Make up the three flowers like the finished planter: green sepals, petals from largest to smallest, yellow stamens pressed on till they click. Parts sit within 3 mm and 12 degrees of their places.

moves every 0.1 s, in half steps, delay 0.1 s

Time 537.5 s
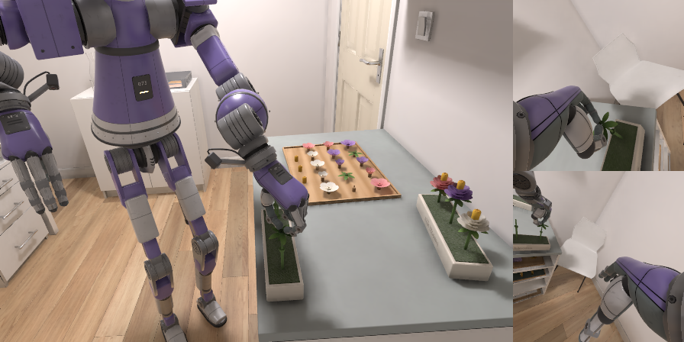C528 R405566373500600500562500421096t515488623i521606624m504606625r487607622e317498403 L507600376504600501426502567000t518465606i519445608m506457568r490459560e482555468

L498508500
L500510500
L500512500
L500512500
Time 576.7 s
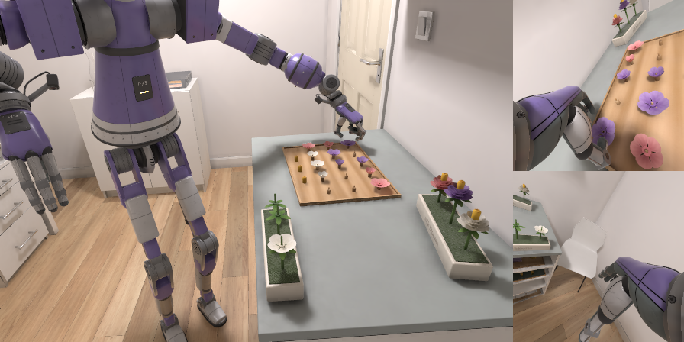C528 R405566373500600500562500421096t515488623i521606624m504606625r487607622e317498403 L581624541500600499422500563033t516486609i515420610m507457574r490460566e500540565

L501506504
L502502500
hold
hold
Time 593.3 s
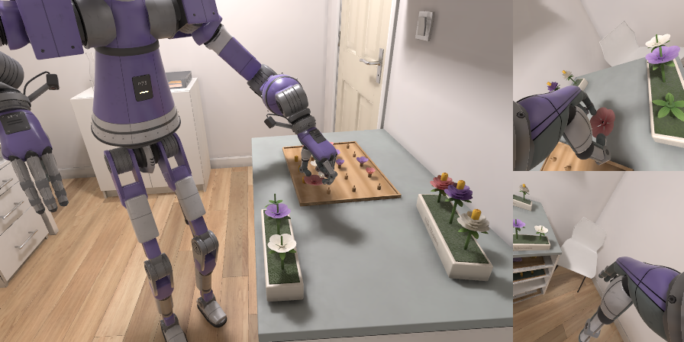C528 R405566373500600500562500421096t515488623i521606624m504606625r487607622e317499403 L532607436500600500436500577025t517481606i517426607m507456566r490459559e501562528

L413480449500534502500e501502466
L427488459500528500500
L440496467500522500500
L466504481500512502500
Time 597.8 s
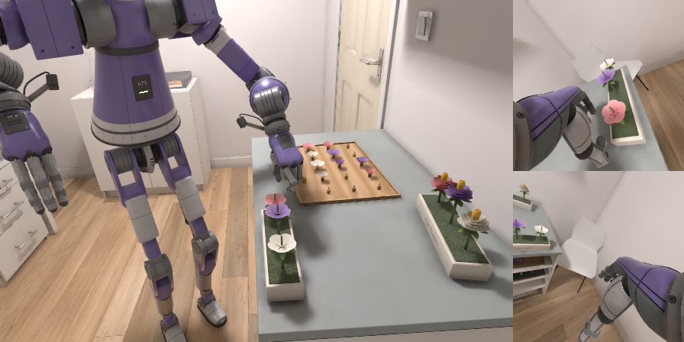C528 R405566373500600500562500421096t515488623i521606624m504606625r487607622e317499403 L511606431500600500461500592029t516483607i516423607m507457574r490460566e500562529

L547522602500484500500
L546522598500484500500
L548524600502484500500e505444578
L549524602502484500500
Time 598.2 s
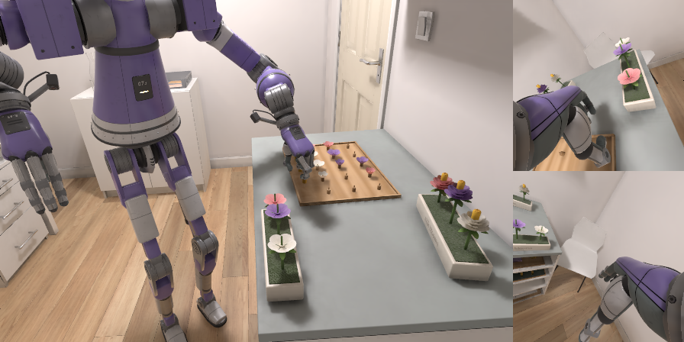C528 R405566373500600500562500421096t515488623i521606624m504606625r487607622e317499403 L521610452500600499450501587029t516483607i516423607m507457574r490460566e501554548

L548522598500484500500
L546522598500484500500
L546522598500484500500
L548524600500484500500
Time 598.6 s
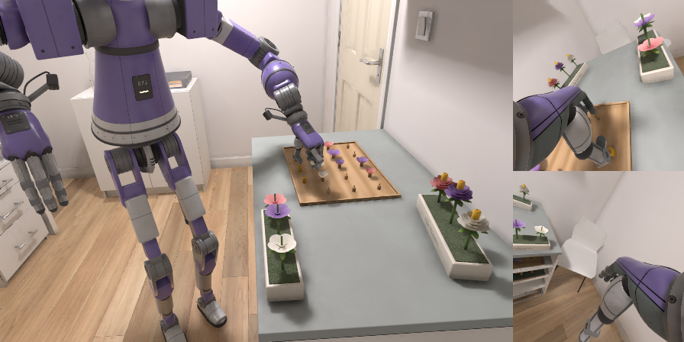C528 R405566373500600500562500421096t515488623i521606624m504606625r487607622e317499403 L531615473500600499441500580029t516483607i516423607m507457574r490460566e501541562

L546524598502484500500
L543526591502486500500
L534526572500488500500
L523524548500492500500
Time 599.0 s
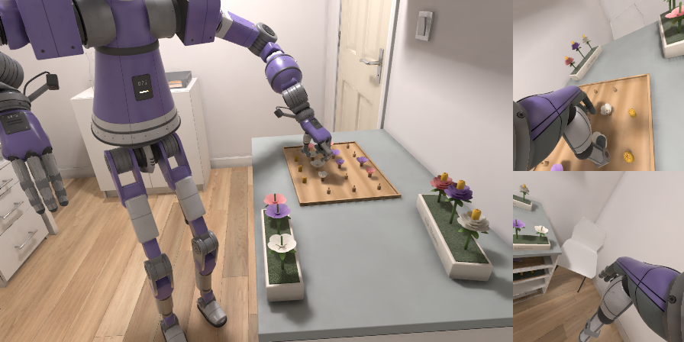C528 R405566373500600500562500421096t515488623i521606624m504606625r487607622e317499403 L541620494499600500432500573029t516483607i516423607m507457574r490460566e500531570

L512520526
L505512509502498498500
hold
L500500500
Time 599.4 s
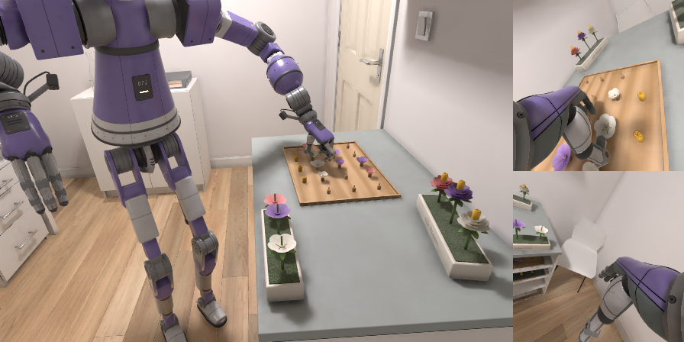C528 R405566373500600500562500421096t515488623i521606624m504606625r487607622e317499403 L545624501500600500429500571029t516483607i516423607m507457574r490460566e499531571

hold
hold
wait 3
L500512500
L502522500
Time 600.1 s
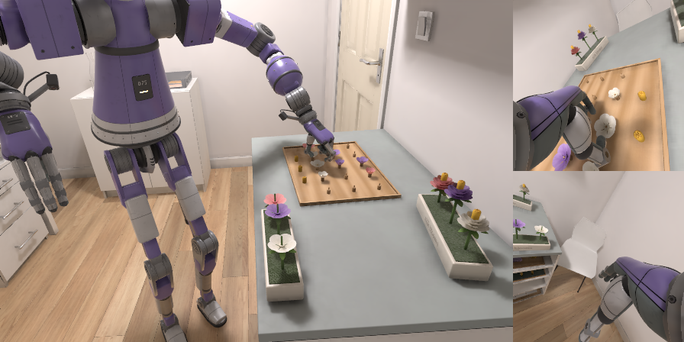C528 R405566373500600500562500421096t515488623i521606624m504606625r487607622e317499403 L545624501500600500429500570029t516483607i516423607m507457574r490460566e499532571

L500522500
L500516500
L500508498
hold
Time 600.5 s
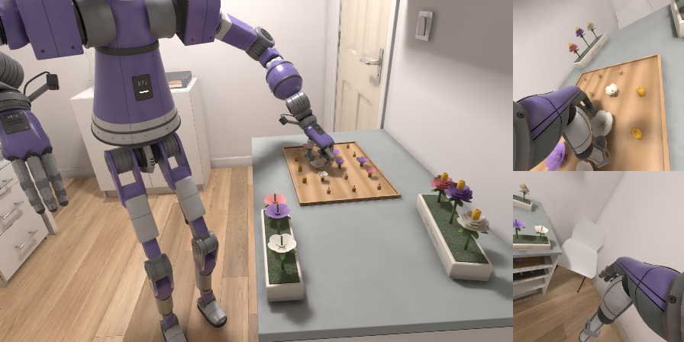C528 R405566373500600500562500421096t515488623i521606624m504606625r487607622e317499403 L545629501500600500429500570029t516483607i516423607m507457574r490460566e498535570

hold
Lt501496499i500503500
Lt501494499i501508500
Li501505500
Lt500498500i500505500
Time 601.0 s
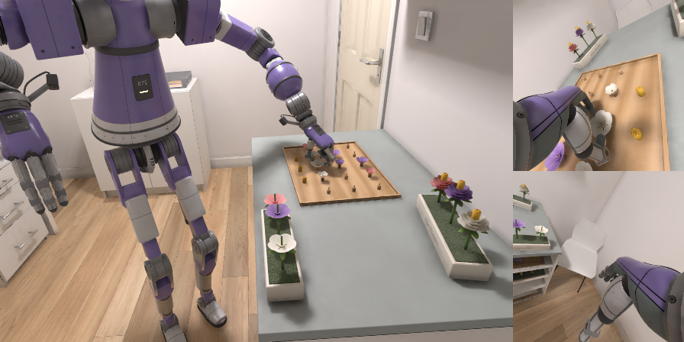C528 R405566373500600500562500421096t515488623i521606624m504606625r487607622e317499403 L545629501500600500429500570026t516481607i516424608m507457574r490460566e498536570

Lt500500499i500501500r500500499
Lt500499499i500502499m500500497r500500497
L500498500i500501499
L500488500t501497500i500502499m500500497r500500497
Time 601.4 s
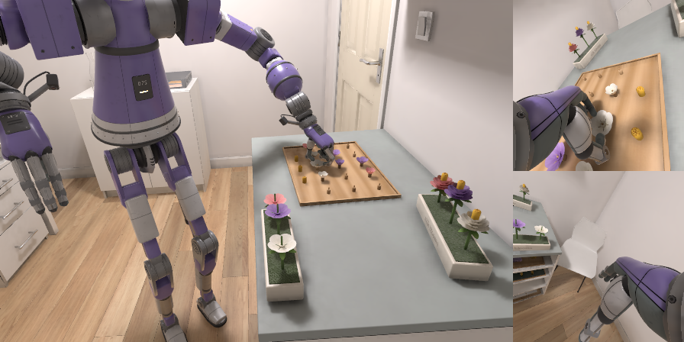C528 R405566373500600500562500421096t515488623i521606624m504606625r487607622e317499403 L545629501500600500429500570022t516480606i517429608m507457573r490460565e498535570

L498474498m500500497r500500497
L496456485500502500500r500499498
L491444468500504500500
L483440439500506500500i500503499
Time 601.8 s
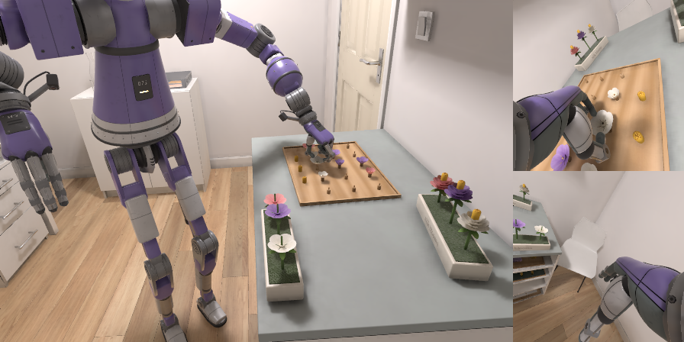C528 R405566373500600500562500421096t515488623i521606624m504606625r487607622e317499403 L545625500500600500429500570021t517479606i517429607m507456569r490460561e499532571

L474446415500508500500
L472460401500510500500
L469470394500510502500
L468476390500512502500
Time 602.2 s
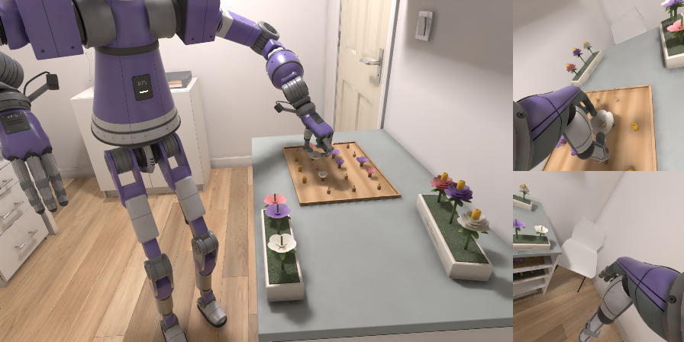C528 R405566373500600500562500421096t515488623i521606624m504606625r487607622e317499403 L540612484500600500433500574021t517479607i517429607m507457568r490459561e503532567

L468480392500512500500
L468480390498512500500
L468480390498510500500
L470480390498510500500
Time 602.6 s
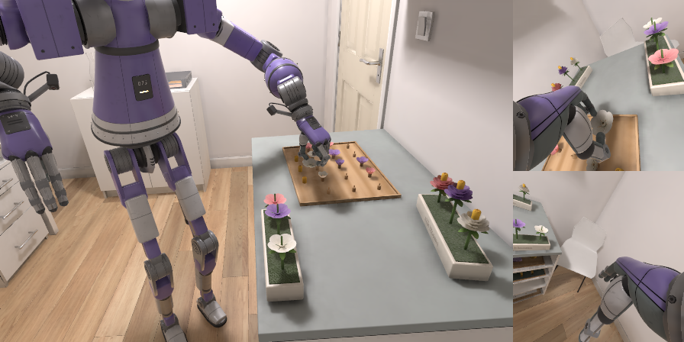C528 R405566373500600500562500421096t515488623i521606624m504606625r487607622e317499403 L534608464500600501439499579021t517479607i517429607m507457568r490459561e504547553

L470480390500512500500
L468480392500512500500
L468482392500510500500t499499499
L468482390498510500500
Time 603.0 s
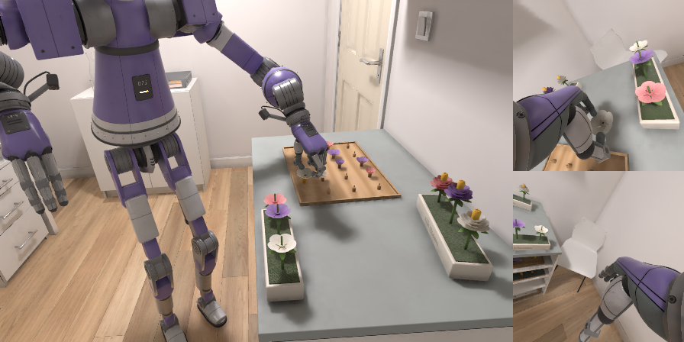C528 R405566373500600500562500421096t515488623i521606624m504606625r487607622e317499403 L526604438500600500446499584021t517479607i517429607m507457568r490459561e504557533

L470482392498510500500
L468480390498512500500
L469482394500512500500
L467482394500510500500
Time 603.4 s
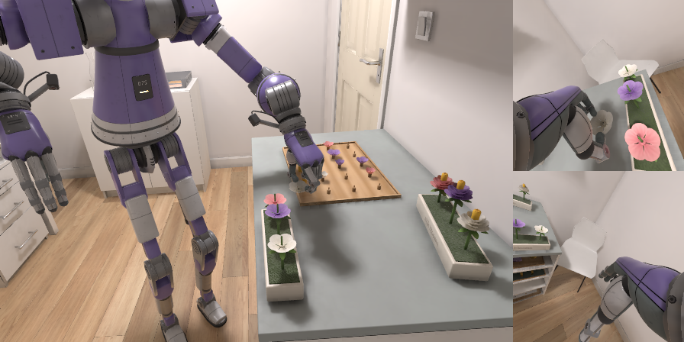C528 R405566373500600500562500421096t515488623i521606624m504606625r487607622e317499403 L519600414500600500453500588021t516478606i517429607m507457568r490459561e502561510

L468482392500510500500
L469484394498510500500r500500499
L469490394498512498500t499498499i501503499m500500499
L475502411498510498500
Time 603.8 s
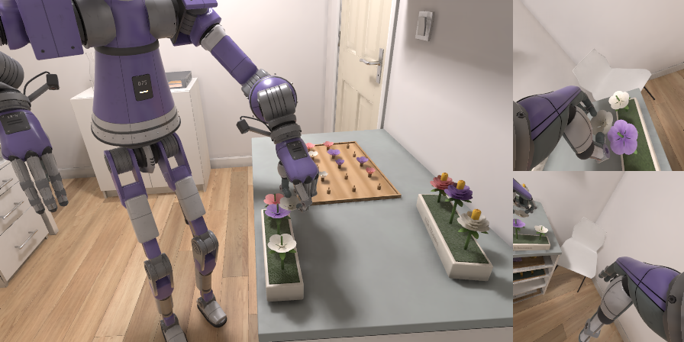C528 R405566373500600500562500421096t515488623i521606624m504606625r487607622e317499403 L513597394499600501460499591021t516478606i517429607m507457568r490459561e498557488

L480512432498506500500m500499498r500500499
L489518462
L494516483498502500500
L500510498t500499500
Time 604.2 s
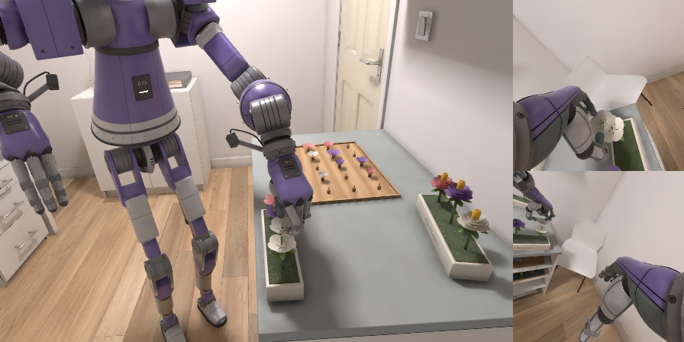C528 R405566373500600500562500421096t515488623i521606624m504606625r487607622e317499403 L508598376500600500465500594021t516478606i517428608m507456567r490459559e492552474

Lm500500501
Lr500500501
hold
L500500500
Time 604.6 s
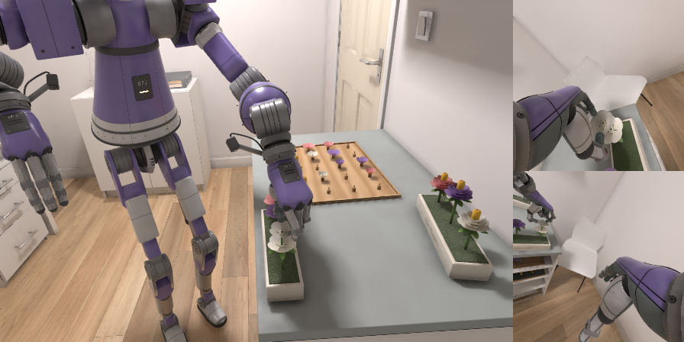C528 R405566373500600500562500421096t515488623i521606624m504606625r487607622e317499403 L508599376500600500466500594021t516478606i517428608m507456567r490459560e492553473

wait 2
L500502500
L498504500
L496508499
L498510500
L500512500
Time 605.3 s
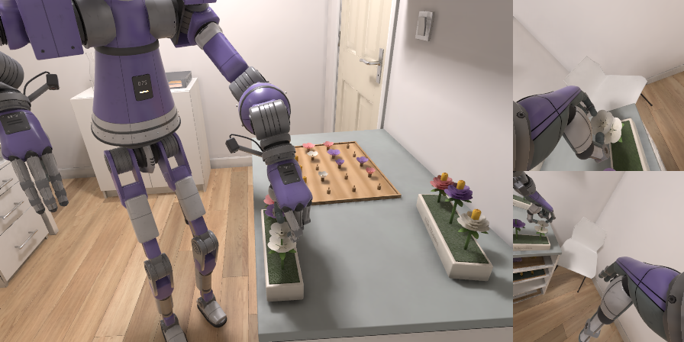C528 R405566373500600500562500421096t515488623i521606624m504606625r487607622e317499403 L507600376500600500466500594021t516478606i517428608m507456567r490459560e491553473

L500512500
L500512500
L500512500
L500512500
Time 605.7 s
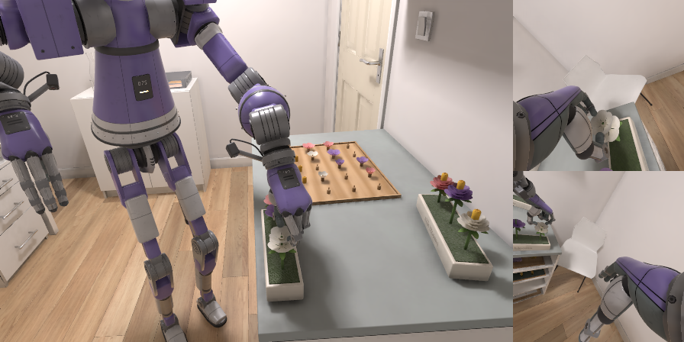C528 R405566373500600500562500421096t515488623i521606624m504606625r487607622e317499403 L507602376500600499466500594021t516478606i517428608m507456567r490459560e491553473

L500512500
L500512500
L500510500
L500508500
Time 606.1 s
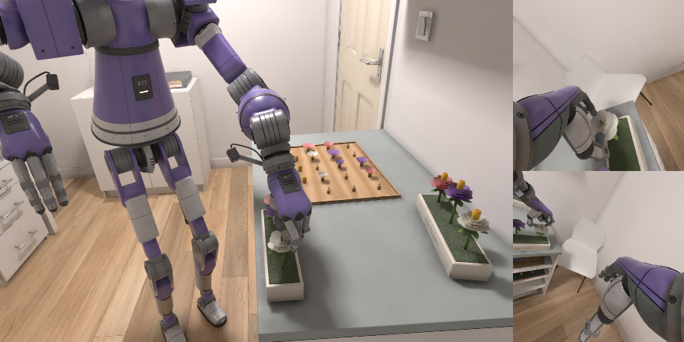C528 R405566373500600500562500421096t515488623i521606624m504606625r487607622e317499403 L507605376500600500466500594021t516478606i517428608m507456567r490459560e490554473

hold
L498500500
hold
hold
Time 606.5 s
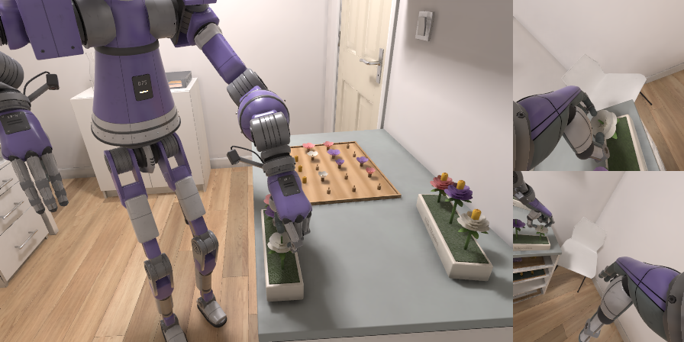C528 R405566373500600500562500421096t515488623i521606624m504606625r487607622e317499403 L507606376500600500466500594021t516478606i517428607m507456567r490459560e490554473

Li500502500m500501501
Lt500499500i500501500
Lt500501500i500499500m500499500
Lm500499499
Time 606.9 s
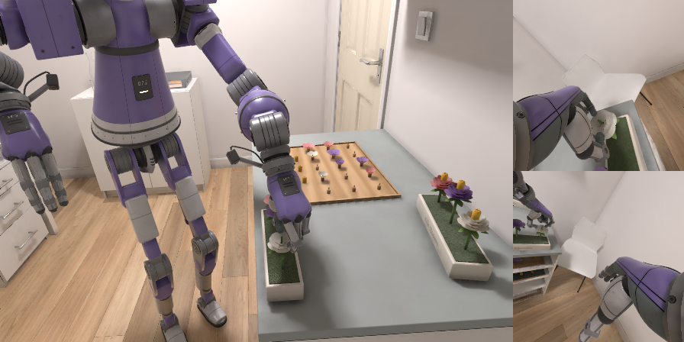C528 R405566373500600500562500421096t515488623i521606624m504606625r487607622e317499403 L507606376500600499466500594021t516478606i517428608m507456568r490459560e490554473

Lt500502500i500498500
Lt500503500i500497500
Lt499504500i499495500m500501501r500500501
Lt500503500m500501504r500501503
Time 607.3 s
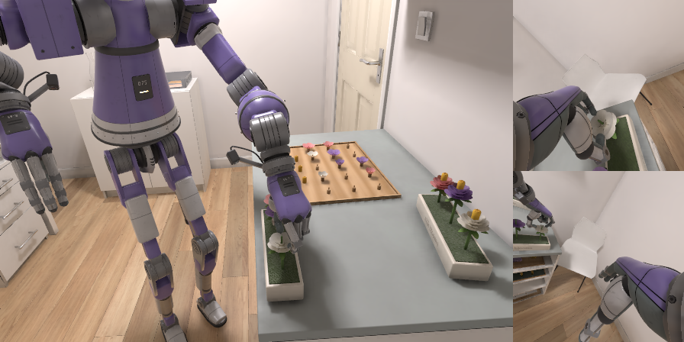C528 R405566373500600500562500421096t515488623i521606624m504606625r487607622e317499403 L507606376500600500466500594025t516481606i517426608m507455567r490459560e490554473

Li499498500m500501505r500501504
Lm500500505r500501504
hold
L500486500
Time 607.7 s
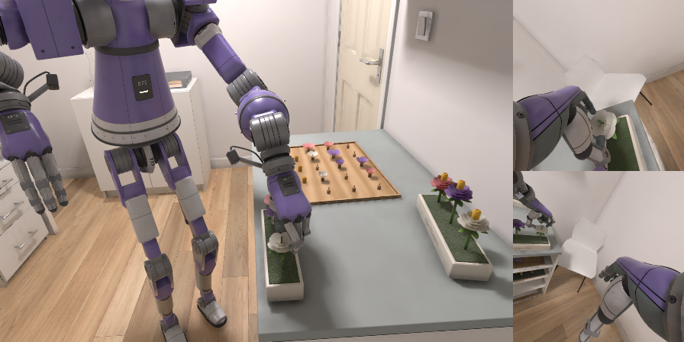C528 R405566373500600500562500421096t515488623i521606624m504606625r487607622e317499403 L507606376500600500466500594028t516483607i516423608m507456573r490460565e490554473

L502468502r500500501e516492504
L508454517500496500500e527496520
L516450541500492500500
L526464569500488500500
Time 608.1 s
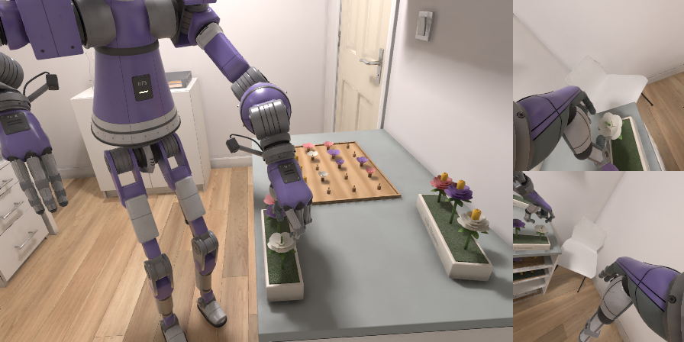C528 R405567373500600500562500421096t515488623i521606624m504606625r487607622e317499403 L508599378500600499464501593029t516483607i516423608m507456574r490460566e493553475

L535482592500484500500
L539502605502480502500
L541514607502480502500
L541520607502480500500
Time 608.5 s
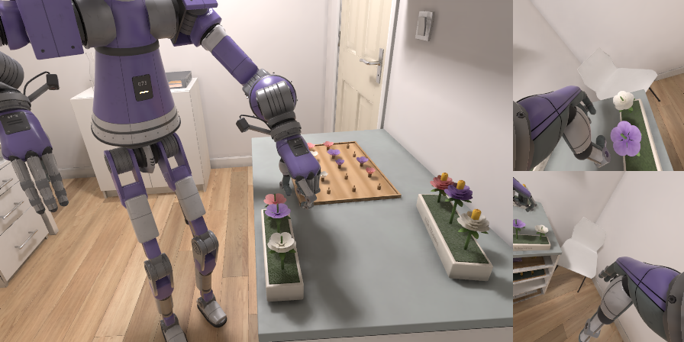C528 R405566373500600500562500421096t515488623i521606624m504606625r487607622e317499403 L514595395500600499455501589029t516483607i516423608m507456574r490460566e499558491

L539522605500480500500
L539522605500480500500
L539524605502480500500
L539522603502482500500
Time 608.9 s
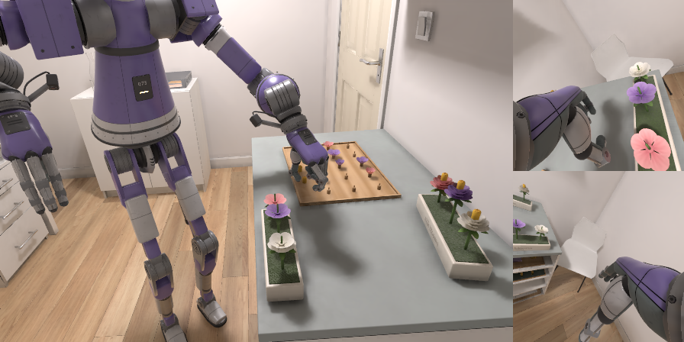C528 R405566373500600500562500421096t515488623i521606624m504606625r487607622e317499403 L524600420500600499440501580029t516483607i516423608m507456574r490460566e502562512

L537522603502482500500
L537522603500480500500e505478592
L538522601500480500500
L539522603502482500500
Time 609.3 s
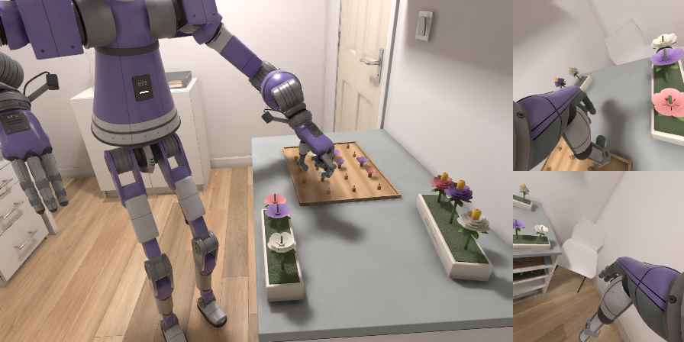C528 R405566373500600500562500421096t515488623i521606624m504606625r487607622e317499403 L531604439500600499431501572029t516483607i516423608m507456574r490460566e503559532

L539522603502482500500
L539522603500480500500
L537522603500480500500
L539522605502480500500
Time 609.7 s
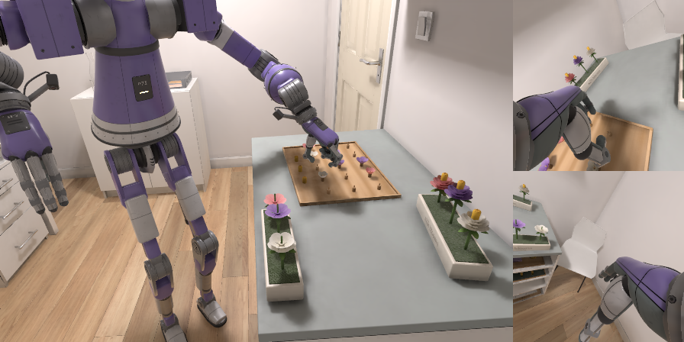C528 R405566373500600500562500421096t515488623i521606624m504606625r487607622e317499403 L540609464500600499420501560029t516483607i516423608m507456574r490460566e502552550

L537522603502480500500
L539522605500480500500
L539522603500482500500
L539522605500480500500
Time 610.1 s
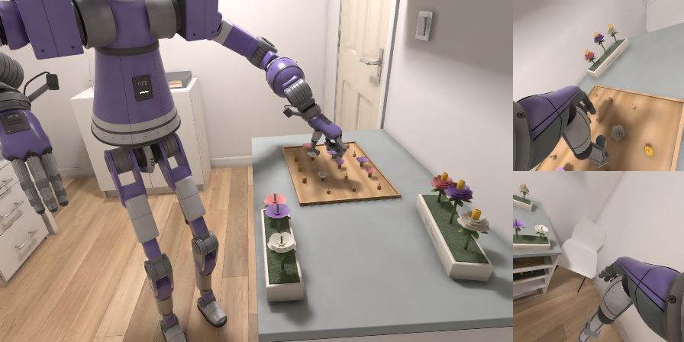C528 R405566373500600500562500421096t515488623i521606624m504606625r487607622e317499403 L549614486500600499413500548029t516483607i516423608m507456574r490460566e500542563

L537522603502480500500
L539524605502480500500
L539524603500480500500e486478524
L531524590500484500500
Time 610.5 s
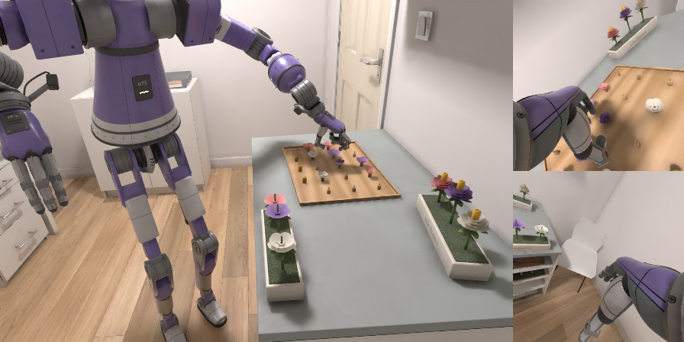C528 R405566373500600500562500421096t515488623i521606624m504606625r487607622e317499403 L556618505500600500407500537029t516483607i516423608m507456574r490460566e497535571

L526524573502488498500
L517524547502492498500
L509518522500494500500
L503510507
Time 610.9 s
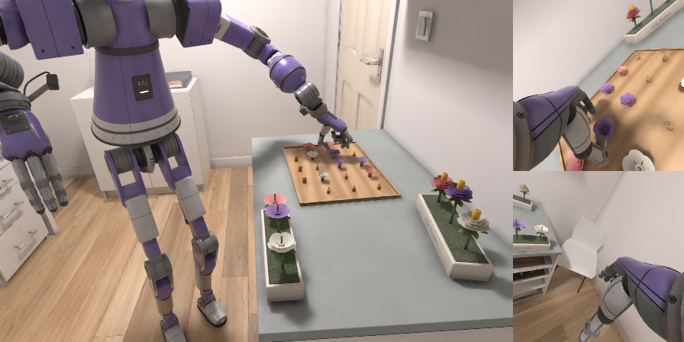C528 R405566373500600500562500421096t515488623i521606624m504606625r487607622e317499403 L562624521500600500404500528029t516483607i516423608m507456574r490460566e495534573

hold
hold
hold
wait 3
L501512504
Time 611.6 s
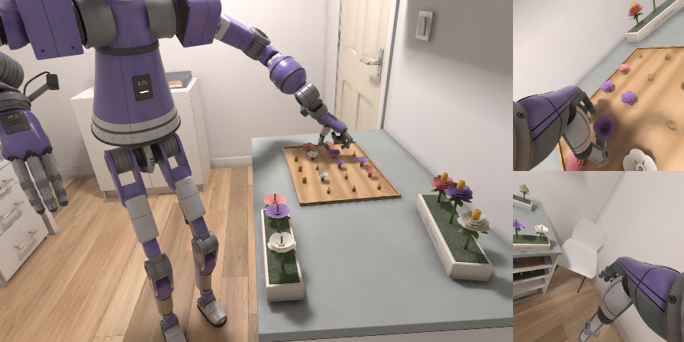C528 R405566373500600500562500421096t515488623i521606624m504606625r487607622e317499403 L562624522500600500404500527029t516483607i516423608m507456574r490460566e494535573

L501522506
L501522504
L500516500
hold
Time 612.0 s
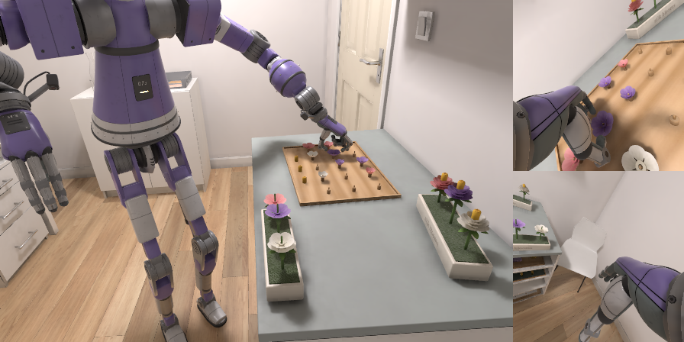C528 R405566373500600500562500421096t515488623i521606624m504606625r487607622e317499403 L562628522500600499404500527029t516483607i516423608m507456574r490460566e494537572

hold
hold
Lt501495500i501506500
Lt501490500i501510500
Lt500498499i500502499r500500499
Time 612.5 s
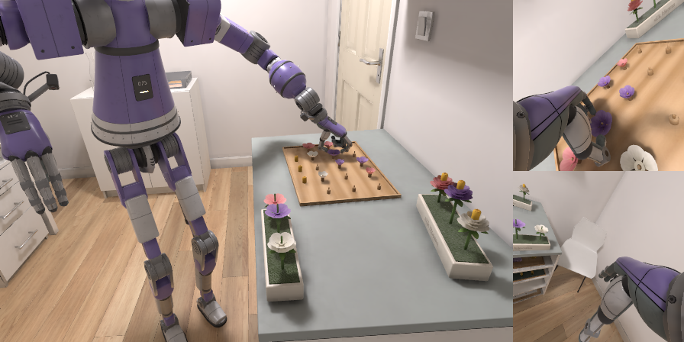C528 R405566373500600500562500421096t515488623i521606624m504606625r487607622e317499403 L562629522500600500404500527024t516481607i516426608m507456574r490460566e494538572

Lt500498499i500501499m500500497r500500497
L502496500t500498499i500502499
L502484500i500502500m500500497r500500497
L497468491500502500500t501497500i500503500m500500497r500500497
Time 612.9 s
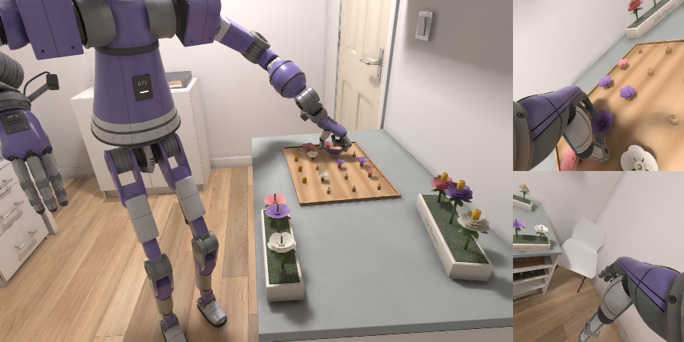C528 R405566373500600500562500421096t515488623i521606624m504606625r487607622e317499403 L562628522500600499404500527021t516479606i517428607m507456571r490460563e494538572

L489456476500506500500i500502500m500500497
L479456452500512500500r500499498
L469460427500516500500e515484496
L461468411500518500500e520494487
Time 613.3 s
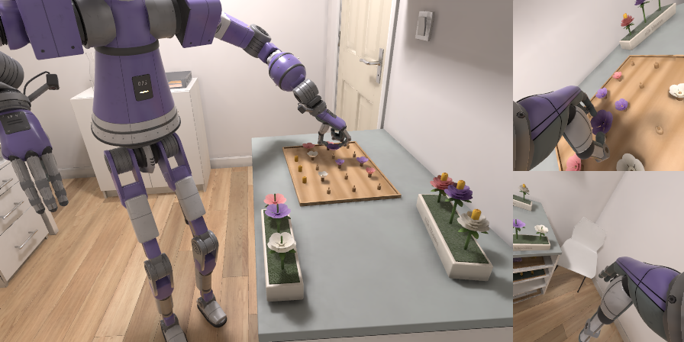C528 R405566373500600500562500421096t515488623i521606624m504606625r487607622e317499403 L560620517500600499405500531021t517478607i517428608m507456568r490460560e495533574

L458472403500520500500
L456478402500522500500
L456478402500522500500
L456478402500522500500
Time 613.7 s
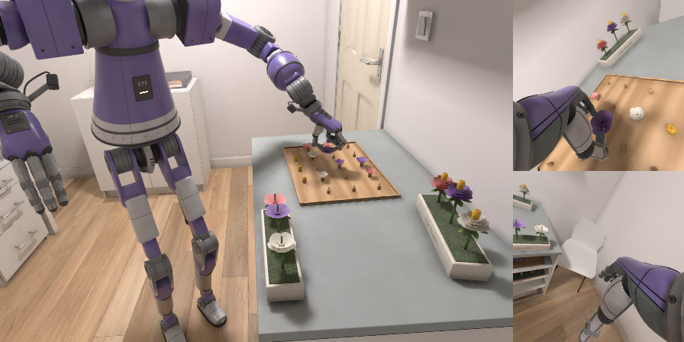C528 R405566373500600500562500421096t515488623i521606624m504606625r487607622e317499403 L551614498500600500410500545021t517478607i517428608m507456568r490459560e499534570

L458480403500522502500t500497499i501503498
L456480400500522502500i501504498
L458478405500520500500
L456478404498522500500i500503499
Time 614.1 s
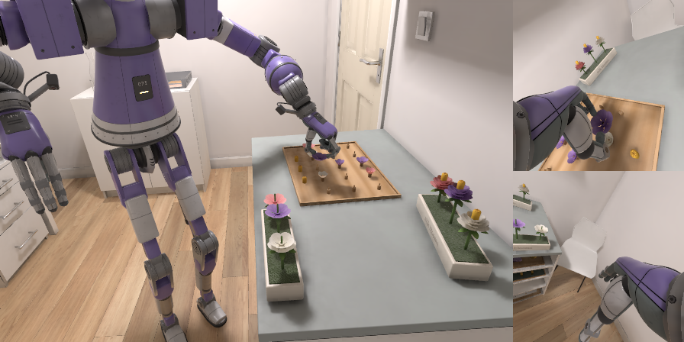C528 R405566373500600500562500421096t515488623i521606624m504606625r487607622e317499403 L542610477500600500419500558021t517478606i517428607m507456568r490459560e502541561

L456478402498522500500
L456478400500522500500
L458478403500520500500t499497499
L458480405498520502500
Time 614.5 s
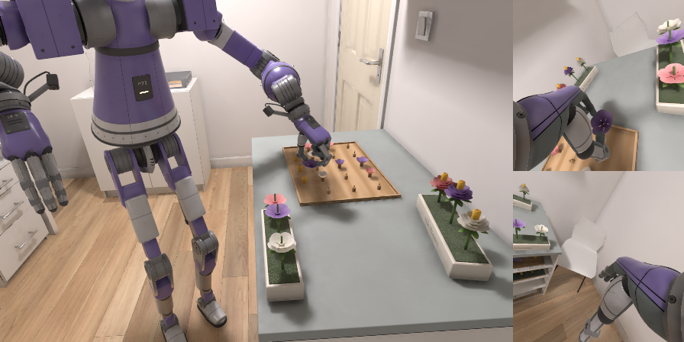C528 R405566373500600500562500421096t515488623i521606624m504606625r487607622e317499403 L531604453500600500430500572021t517478606i517428607m507456568r490459560e503552548

L458480405498522502500
L458478403500522500500
L458478405500520500500
L458480405500520500500
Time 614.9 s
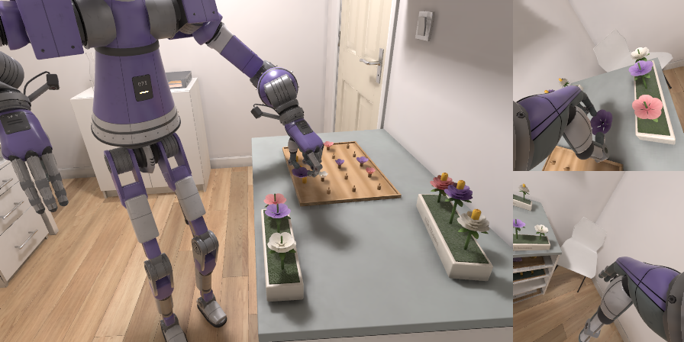C528 R405566373500600500562500421096t515488623i521606624m504606625r487607622e317499403 L522600433500600500443500582021t516478606i517428607m507456568r490459560e504559530

L458480405500520500500
L456478404500522500500
L456480404498522500500
L463486412498518500500e492490420
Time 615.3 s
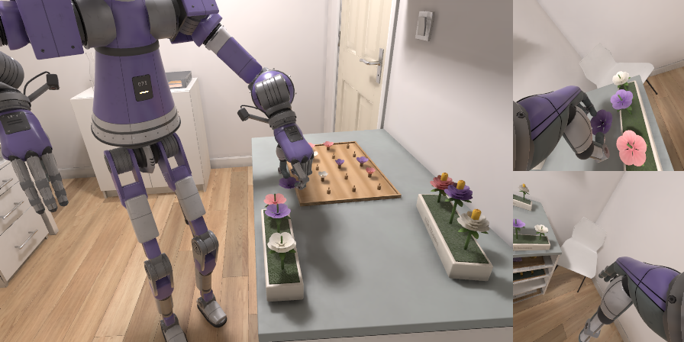C528 R405566373500600500562500421096t515488623i521606624m504606625r487607622e317499403 L513595412500600500456500590021t516478606i517428607m507456568r490459560e503561510

L470494431500514500500
L479500452500510500500
L488508474498506500500
L495508491
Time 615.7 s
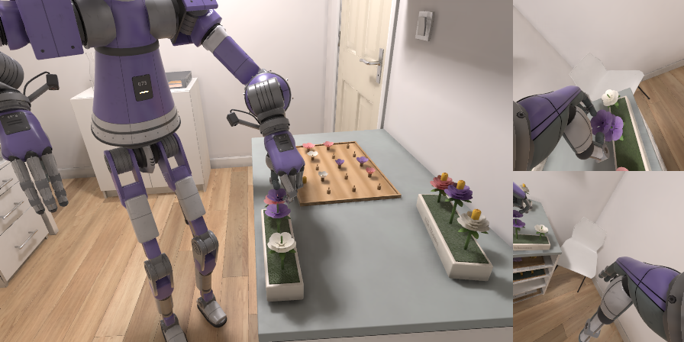C528 R405566373500600500562500421096t515488623i521606624m504606625r487607622e317499403 L507595399500600501465500594021t516478606i517428607m507456568r490459560e501559496

hold
L500500500
hold
hold
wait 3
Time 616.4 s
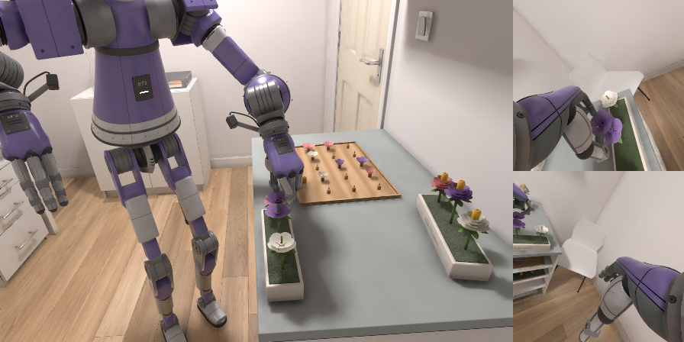C528 R405566373500600500562500421096t515488623i521606624m504606625r487607622e317499403 L506595398500600500465501594021t516478606i517428607m507456568r490459560e500559495

L500502500
L500506502
L499508504
L500510502
L500510500
